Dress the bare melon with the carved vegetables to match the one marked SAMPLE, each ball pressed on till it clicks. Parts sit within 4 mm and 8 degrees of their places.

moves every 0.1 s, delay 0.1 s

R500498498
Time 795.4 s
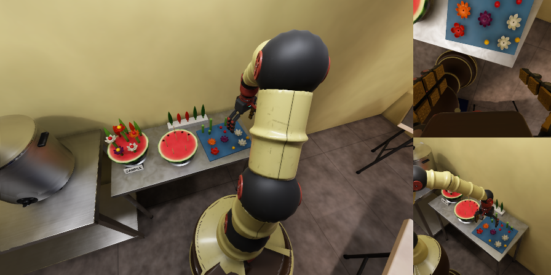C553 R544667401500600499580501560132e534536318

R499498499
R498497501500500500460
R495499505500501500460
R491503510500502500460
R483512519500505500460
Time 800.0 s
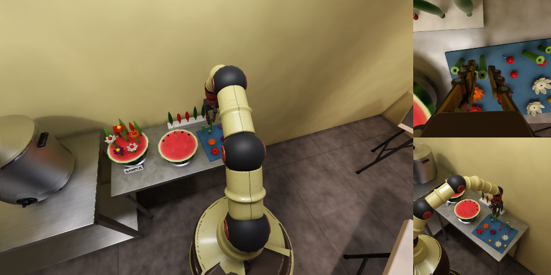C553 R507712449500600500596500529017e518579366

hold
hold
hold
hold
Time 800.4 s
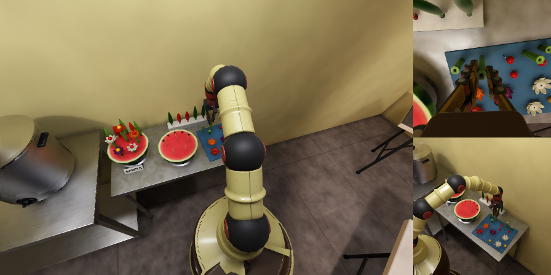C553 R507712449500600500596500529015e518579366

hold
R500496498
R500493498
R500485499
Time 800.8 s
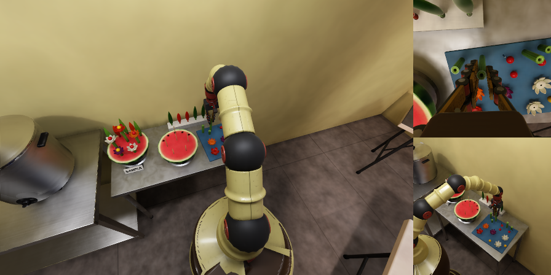C553 R507711449500600500596500529014e518578365

R499475498
R495462496
R489453492
R483450487
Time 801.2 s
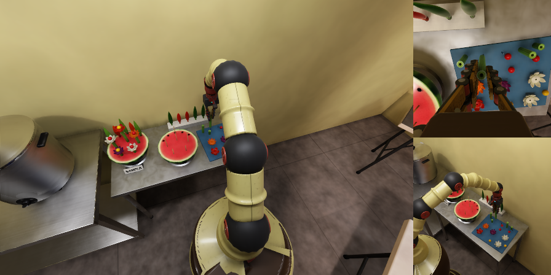C553 R504695447500600501596500529014e517570360

R477453483
R473456481
R471458481
R470460479
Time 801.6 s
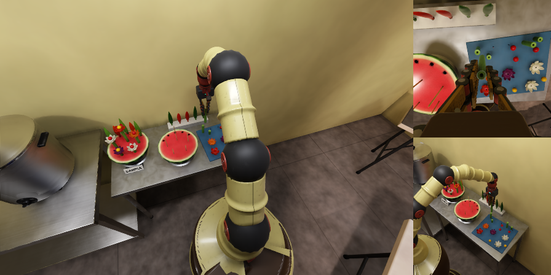C553 R494679441500600501596499529014e513558350

R469461478
R467462477
R465464476
R464466475
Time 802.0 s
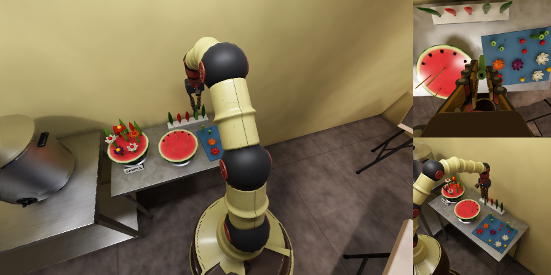C553 R481663432500600501596499529014e509550340

R464467474
R463469474
R462472474
R461477473
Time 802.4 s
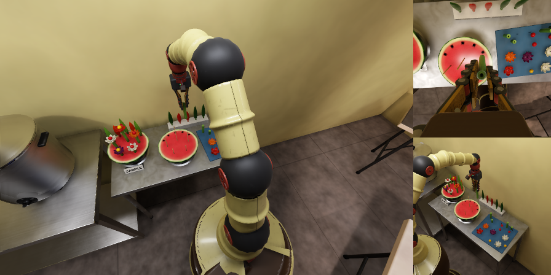C553 R465651421501600501596499529014e505544331

R462481473
R471489479
R482495486
R492498493
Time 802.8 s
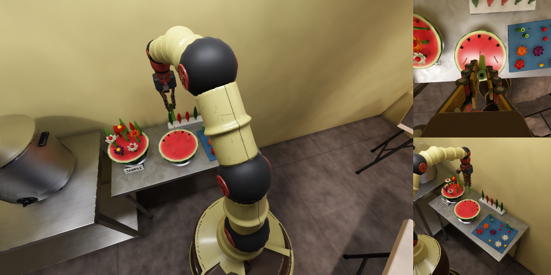C553 R453646413501600501596499529014e501542326

R497498497
hold
hold
hold
hold
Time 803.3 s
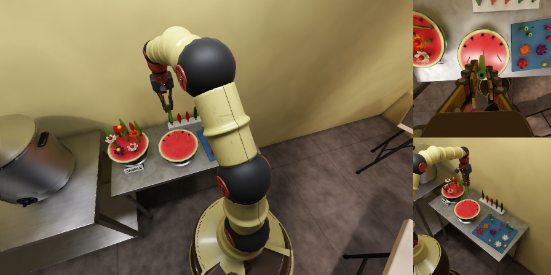C553 R451646412500600500596500529014e501542325

hold
R502499499
hold
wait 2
R504504497
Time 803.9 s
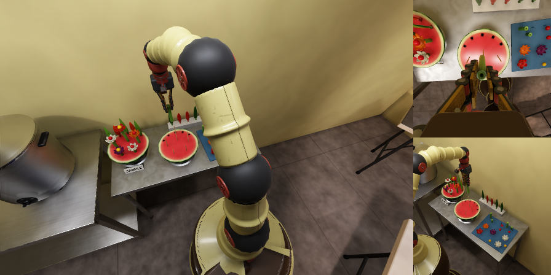C553 R452646412500600500596500529014e501542325

R506510494500500501500
R506515493
R505515495500500501500
R504514497
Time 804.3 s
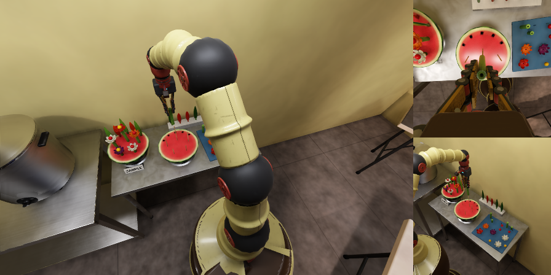C553 R453652410499600500596501529014e501542325

R502510499
R501510499
R501513499
R501522498
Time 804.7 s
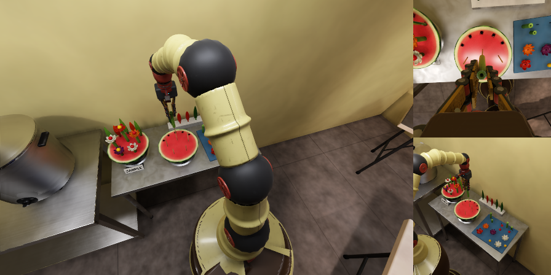C553 R454658410499600500596501529014e501543327

R501530499
R501535499
R501536499
R502537499
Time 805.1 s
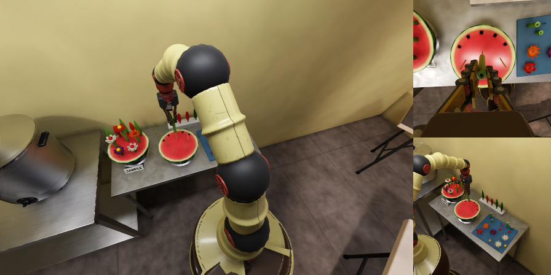C553 R454675410499600500596501529014e498548331

R502535498
R501530498
R501525498
R501517498
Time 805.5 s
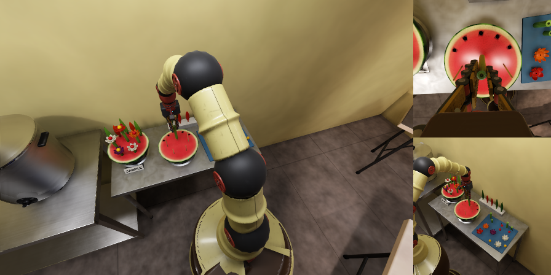C553 R454686410499600500596501529014e495554336

R501510497
hold
R502500498
hold
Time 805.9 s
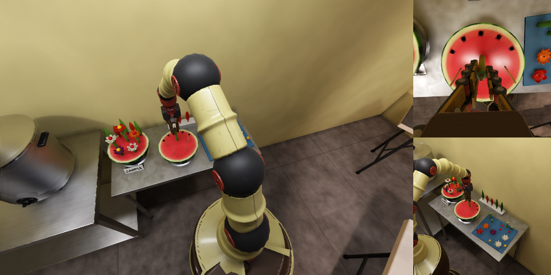C553 R454689410499600500596501529014e495555337

hold
R501499497500500500512
hold
hold
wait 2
